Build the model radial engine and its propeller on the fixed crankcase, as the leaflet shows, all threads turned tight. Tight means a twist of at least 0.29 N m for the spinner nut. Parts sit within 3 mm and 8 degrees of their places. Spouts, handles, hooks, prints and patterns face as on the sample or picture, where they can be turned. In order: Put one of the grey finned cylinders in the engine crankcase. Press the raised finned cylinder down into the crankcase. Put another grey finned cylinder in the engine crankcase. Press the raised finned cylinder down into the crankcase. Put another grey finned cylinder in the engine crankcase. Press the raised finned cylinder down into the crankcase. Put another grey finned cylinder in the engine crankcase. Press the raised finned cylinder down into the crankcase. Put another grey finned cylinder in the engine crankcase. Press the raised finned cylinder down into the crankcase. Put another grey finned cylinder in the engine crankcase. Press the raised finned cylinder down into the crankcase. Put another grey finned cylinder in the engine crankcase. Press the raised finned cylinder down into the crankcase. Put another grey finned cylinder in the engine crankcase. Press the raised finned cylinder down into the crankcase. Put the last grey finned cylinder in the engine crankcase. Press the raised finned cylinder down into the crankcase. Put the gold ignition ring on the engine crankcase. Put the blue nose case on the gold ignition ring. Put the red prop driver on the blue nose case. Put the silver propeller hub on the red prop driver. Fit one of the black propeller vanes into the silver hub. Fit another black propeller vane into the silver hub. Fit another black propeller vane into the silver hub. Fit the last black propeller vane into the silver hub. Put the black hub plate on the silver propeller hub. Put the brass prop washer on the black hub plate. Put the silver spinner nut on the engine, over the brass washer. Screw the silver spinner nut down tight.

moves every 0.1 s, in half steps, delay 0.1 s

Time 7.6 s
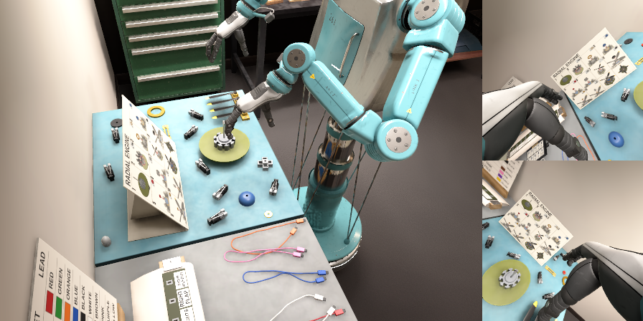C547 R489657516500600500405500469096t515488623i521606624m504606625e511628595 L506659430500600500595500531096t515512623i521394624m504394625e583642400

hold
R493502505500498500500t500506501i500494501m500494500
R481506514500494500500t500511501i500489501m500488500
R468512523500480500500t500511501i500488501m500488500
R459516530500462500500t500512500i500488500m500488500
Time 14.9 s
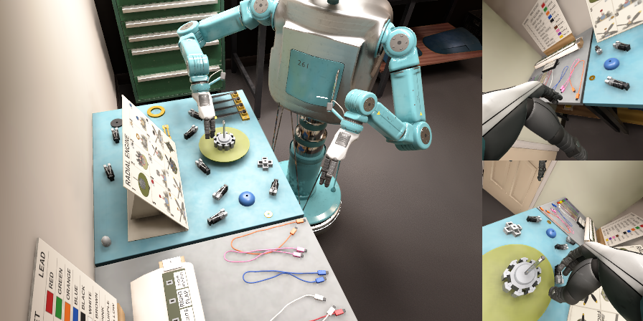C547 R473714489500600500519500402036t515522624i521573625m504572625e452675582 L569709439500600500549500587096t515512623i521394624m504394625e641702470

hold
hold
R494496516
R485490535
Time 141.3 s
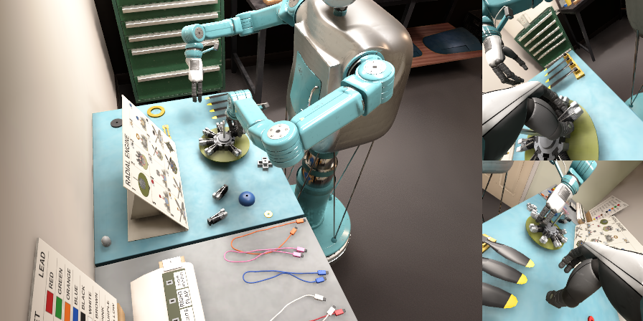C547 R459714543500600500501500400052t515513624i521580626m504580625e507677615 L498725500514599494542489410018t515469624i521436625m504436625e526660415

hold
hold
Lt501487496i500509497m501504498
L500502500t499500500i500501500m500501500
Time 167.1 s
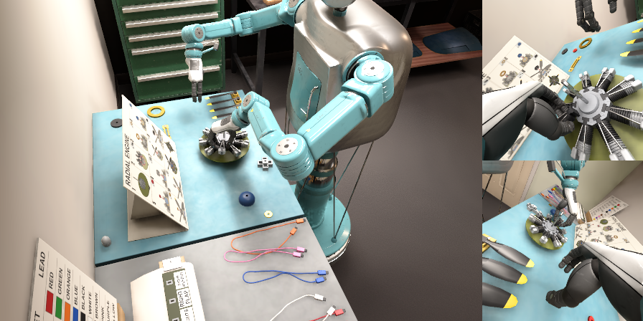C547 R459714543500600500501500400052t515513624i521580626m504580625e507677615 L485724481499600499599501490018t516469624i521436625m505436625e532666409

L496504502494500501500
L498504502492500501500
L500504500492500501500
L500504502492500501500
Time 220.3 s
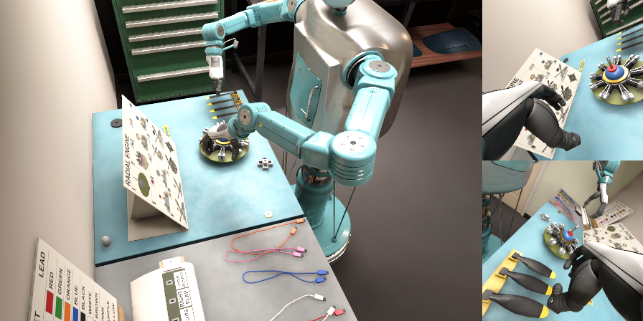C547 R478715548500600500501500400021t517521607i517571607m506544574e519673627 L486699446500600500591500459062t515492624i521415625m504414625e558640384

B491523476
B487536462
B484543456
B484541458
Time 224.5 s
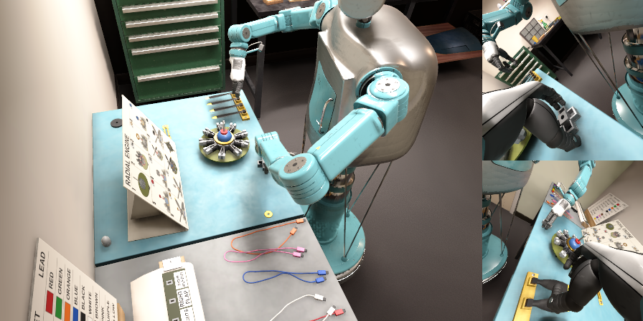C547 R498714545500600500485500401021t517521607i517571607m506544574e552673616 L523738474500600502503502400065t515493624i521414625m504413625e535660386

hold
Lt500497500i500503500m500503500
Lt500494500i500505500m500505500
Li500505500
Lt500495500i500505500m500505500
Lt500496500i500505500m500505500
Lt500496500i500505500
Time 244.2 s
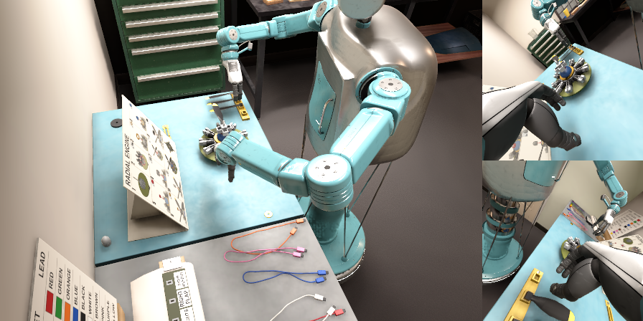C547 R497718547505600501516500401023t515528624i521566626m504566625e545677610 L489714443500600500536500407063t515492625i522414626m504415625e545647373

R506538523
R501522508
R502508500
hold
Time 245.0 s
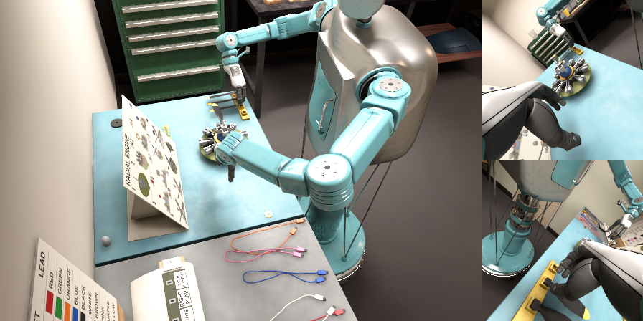C547 R499726553505600502527501404023t515528624i521566626m504566625e547678611 L489714443500600500536500407063t515492625i522414626m504415625e545647373

R502538502
R502530502
R502518500
hold
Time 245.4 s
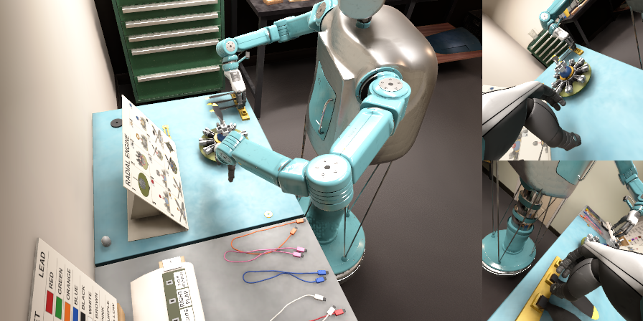C547 R499733554505600503528502404023t515528624i521566626m504566625e548680609 L489714443500600500536500407063t515492625i522414626m504415625e545647373

hold
R500500500
hold
Rt500505500i500495500m500495500
hold
Rt500505500i500494500m500495500
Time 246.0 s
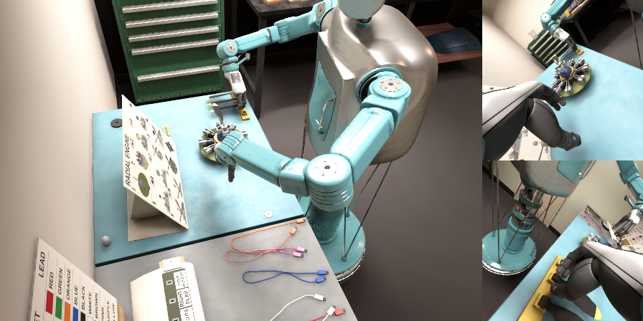C547 R500734554505600503528502404021t515529624i521565626m504565625e548681609 L489714443500600500536500407063t515492625i522414626m504415625e545647373

Rt500504500i500494500m500495500
Rt500504500i500499500m500495500
Rt499500500i500498499m500499500
Rt500506498i500494498m500499499
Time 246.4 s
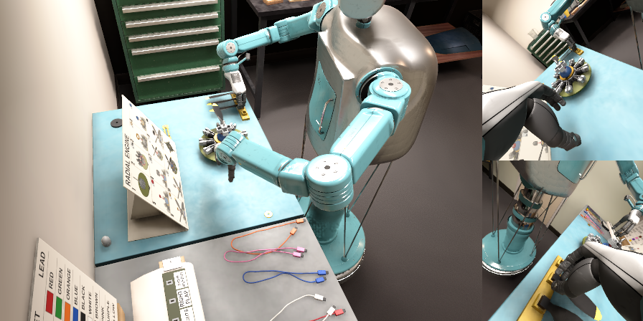C547 R500733553505600503528502404011t515533625i521560626m504559626e548681609 L489714443500600500536500407063t515492625i522414626m504415625e545647373

Rt500508497i499493498m500498498
R498494500t501510497i499492498m500496498
R498484500t501510497
R498474500t501511497i500492497
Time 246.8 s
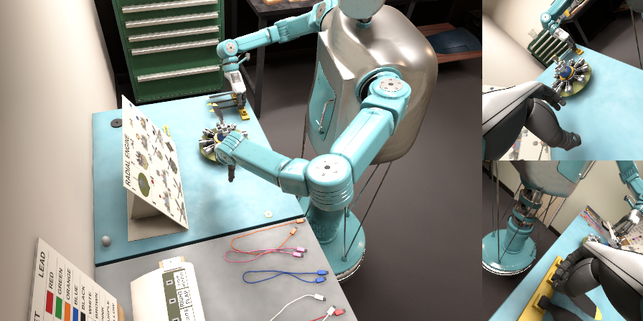C547 R500733554505600503528502404010t515535624i521558626m504560625e548680609 L489714443500600500536500407063t515492625i522414626m504415625e545647373

R498468500t501512496i500491497m500496498
R492458497t501513496m500495498
R487444493
R469432483t502515495i499490496
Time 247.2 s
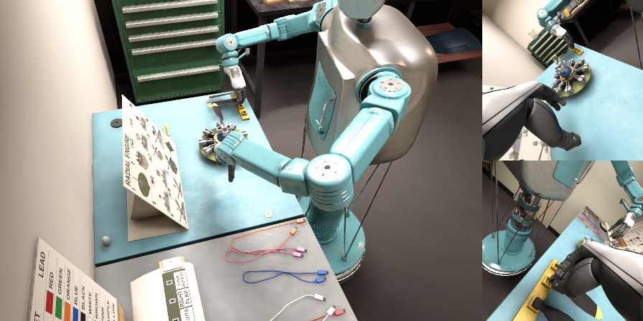C547 R499726553504600503528502404009t515535624i522558626m504559625e547678610 L489714443500600500536500407063t515492625i522414626m504415625e545647373

R449422467
R435424448498500502500t502517494i499489496m500494498
R428432433
R431444419498500502500
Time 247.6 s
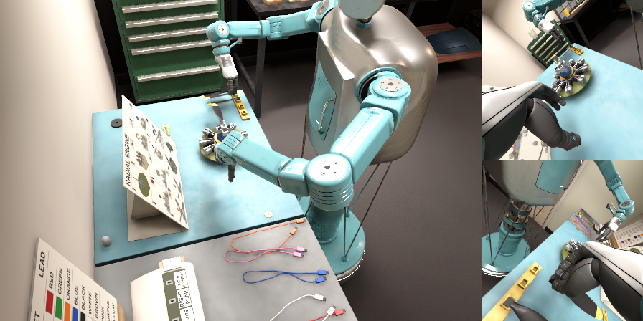C547 R489711547504600503528501404009t515535624i521557625m504559625e536677604 L489714443500600500536500407063t515492625i522414626m504415625e545647373

R439454406498500504500
R452464395
R466472388500500504500
R485484382498500504500
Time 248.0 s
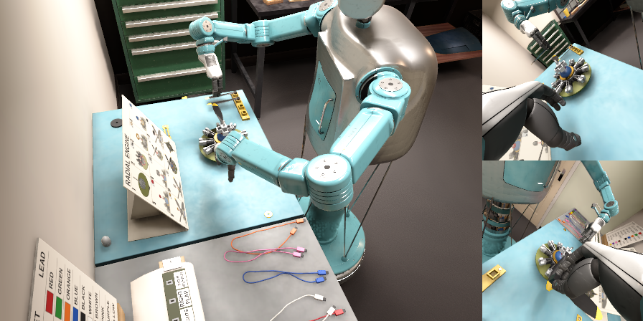C547 R476700527503600501528500404008t515535624i521558625m504559625e520674587 L489714443500600500536500407063t515492625i522414626m504415625e545647373

R501496380498500504500
R515512389498500504500
R525528404
R525540432
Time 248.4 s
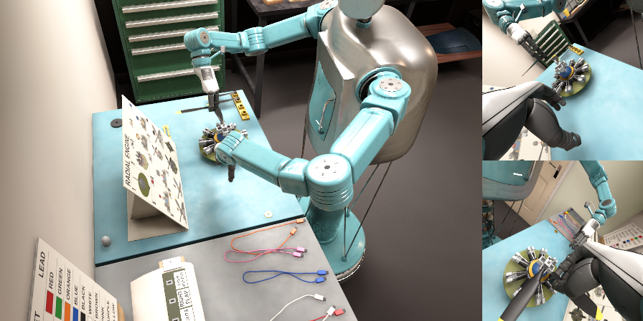C547 R476699502501600501528500404008t515535624i521558625m504559625e513675570 L489714443500600500536500407063t515492625i522414626m504415625e545647373

R516540463
R507530487
R502514496
hold
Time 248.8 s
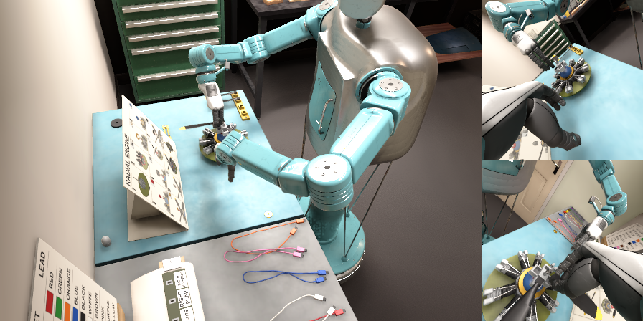C547 R479707493500600500528500404008t515535624i521558625m504559625e514679565 L489714443500600500536500407063t515492625i522414626m504415625e545647373

hold
hold
R504502500
R506506501500502498500
R504510500
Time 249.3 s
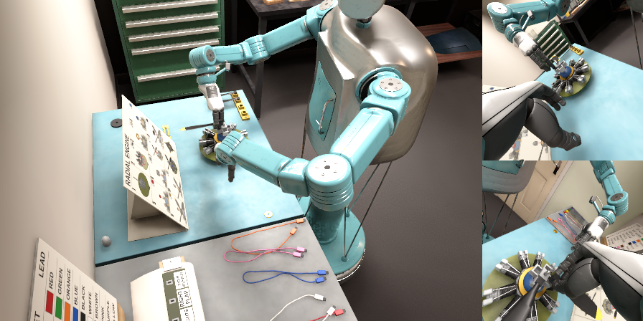C547 R480708492500600500528500404008t515535624i521558625m504559625e515679565 L489714443500600500536500407063t515492625i522414626m504415625e545647373

R502510500500500498500
R500512500
R500514500
R500516500
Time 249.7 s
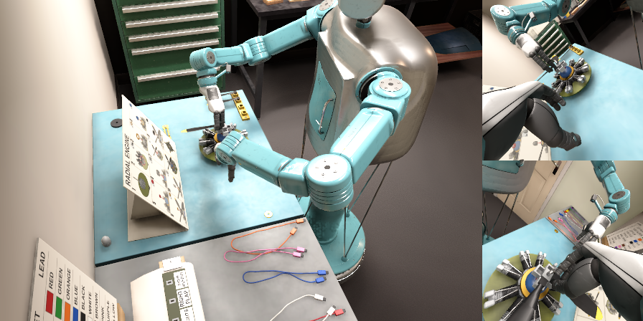C547 R480710492502600500528500404008t515535624i521558625m504559625e515680565 L489714443500600500536500407063t515492625i522414626m504415625e545647373

R500514500
hold
hold
R500504502500506500500
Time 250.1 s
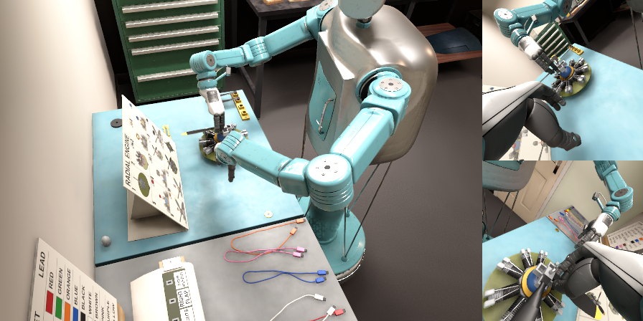C547 R480712492502600500528500404008t515535624i521558625m504559625e516681565 L489714443500600500536500407063t515492625i522414626m504415625e545647373

R500502504500514500500
R499502506500528500500
R499502510500544500500
R499502512502560500500
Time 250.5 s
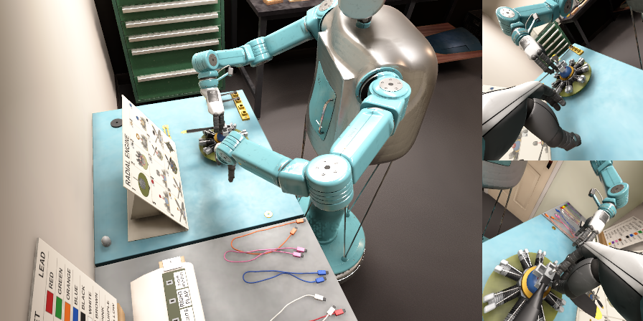C547 R480712493502600500517499402008t515535624i521558625m504559625e517682567 L489714443500600500536500407063t515492625i522414626m504415625e545647373

R499502514502570500500
R503502514500576500500
R504502516500576502500
R507502515500576500500
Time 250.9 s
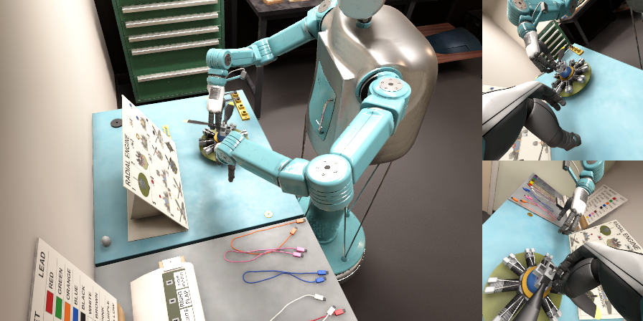C547 R480712495502600499470500405008t515535624i521558625m504559625e523687574 L489714443500600500536500407063t515492625i522414626m504415625e545647373

R507502513500578500500
R509502511500578500500
R511502511500574500500
R509502509500566500500
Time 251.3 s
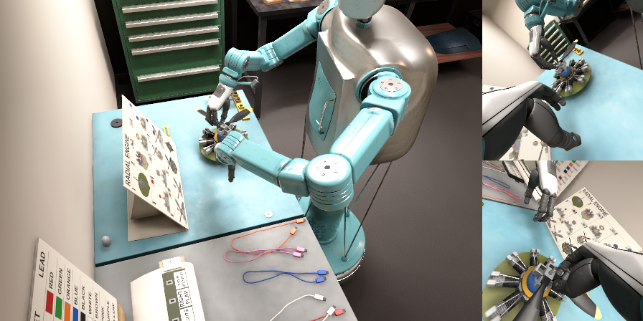C547 R481712498501600498424500435008t515535624i521558625m504559625e529693574 L489714443500600500536500407063t515492625i522414626m504415625e545647373

R510502505502554500500
R506502505502536500500
R504502502502522500500
hold
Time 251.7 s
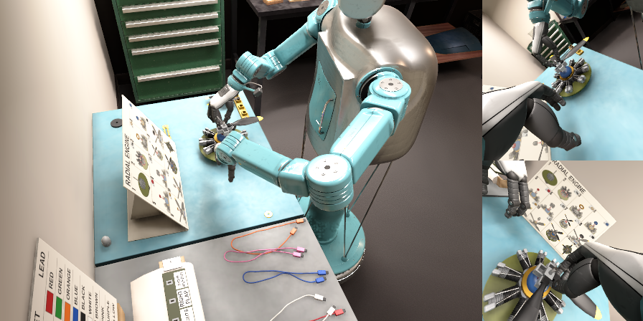C547 R483712499500600498405500468008t515535624i521558625m504559625e531697568 L489714443500600500536500407063t515492625i522414626m504415625e545647373

R502502502500504500500
hold
R500502500
hold
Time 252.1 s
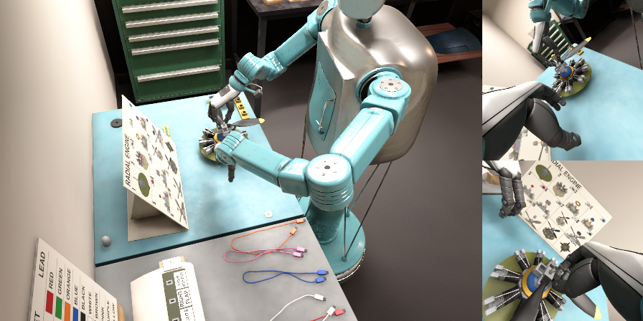C547 R484712499500600498404499473008t515535624i521558625m504559625e532698567 L489714443500600500536500407063t515492625i522414626m504415625e545647373

Rt501508497i499494498m500497498
R500500500t500501500i500500501m500499500
Rt500499500i500501500m500501500
Rt500499500i500502500m500502500
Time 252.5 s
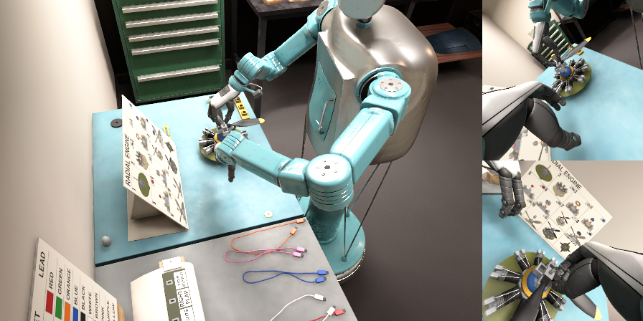C547 R484712499500600498404500473010t515534624i521558626m504559625e531697567 L489714443500600500536500407063t515492625i522414626m504415625e545647373

Rt500499500i500502500m500503500
Rt500498500i500503500m500503500
Rt500495500i500507500m500505500
Rt500496500i500506499
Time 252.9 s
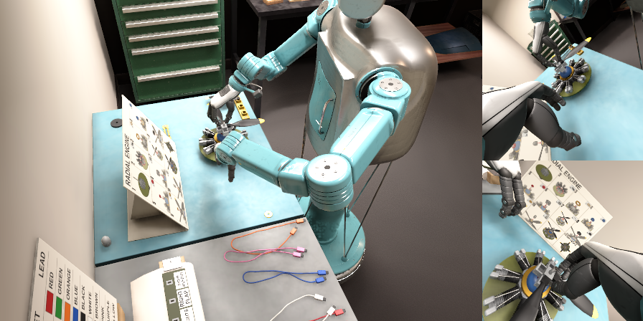C547 R483712499500600498404500473014t515532624i521560626m504562626e531697567 L489714443500600500536500407063t515492625i522414626m504415625e545647373

Ri500504500
Ri500501500
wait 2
R500498500
hold
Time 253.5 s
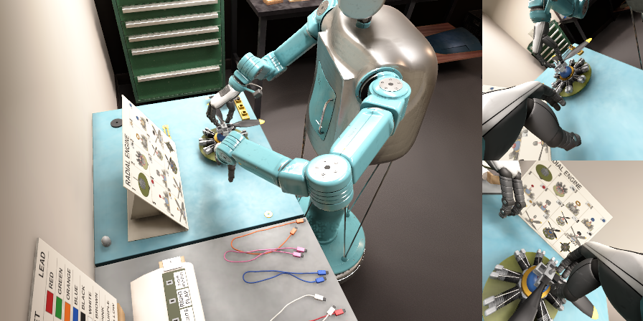C547 R483712499500600498404500473023t515528624i521566626m504566626e531697567 L489714443500600500536500407063t515492625i522414626m504415625e545647373

R500492500
R500482500
R500476500
R500476500
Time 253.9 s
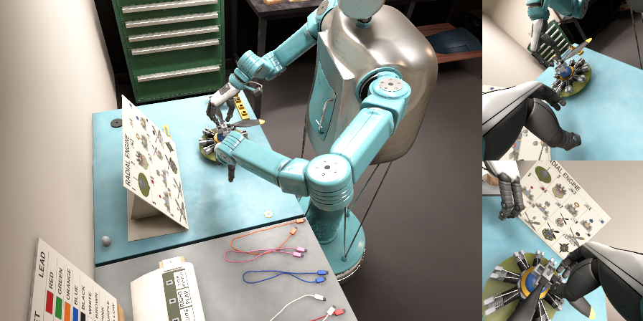C547 R484709499500600498404500473023t515528624i521566626m504566626e531697567 L489714443500600500536500407063t515492625i522414626m504415625e545647373

R500482500
hold
hold
hold
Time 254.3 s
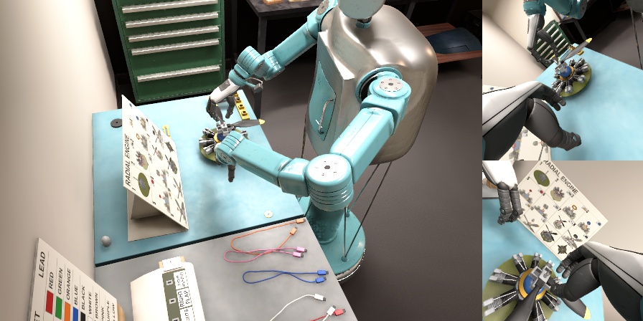C547 R484706499500600498404500473023t515528624i521566626m504566626e529696566 L489714443500600500536500407063t515492625i522414626m504415625e545647373

R502486504
R503476514500498500500
R506480539500492500500
R512492565500482500500
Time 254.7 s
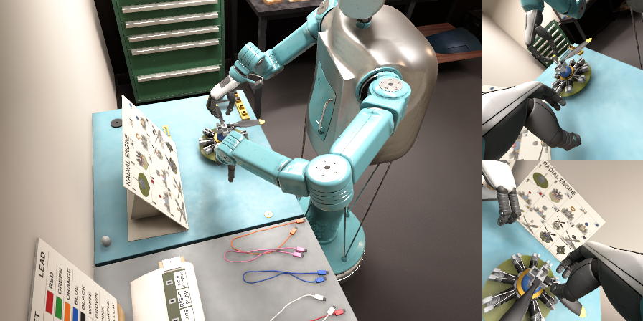C547 R484703501500600498404499472023t515528624i521566626m504566626e528695566 L489714443500600500536500407063t515492625i522414626m504415625e545647373

R516506584500462498500
R518514590500444498500
R518518590498432498500
R516520586498426498500
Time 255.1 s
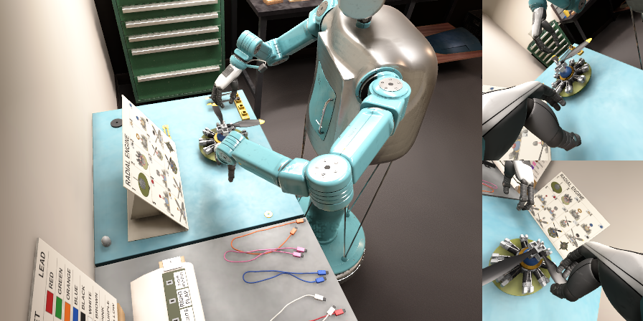C547 R487705519501600499418500443023t515528624i521566626m504566626e535693586 L489714443500600500536500407063t515492625i522414626m504415625e545647373

R516522584498424496500
R516524582498424496500
R516526582498424498500
R516528582500422498500
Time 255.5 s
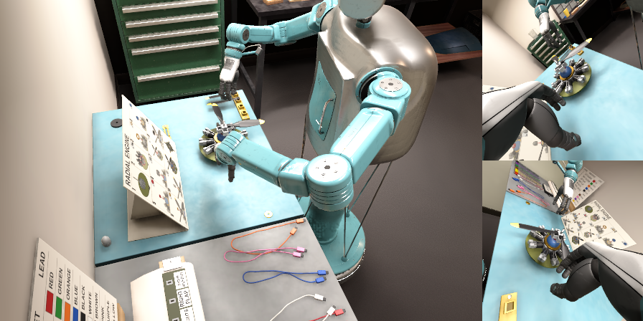C547 R491710537504600499460501409023t515528624i521566626m504566626e545683606 L489714443500600500536500407063t515492625i522414626m504415625e545647373

R516530582500422498500
R516534580500426498500
R517542578502440498500
R515548572502456498500
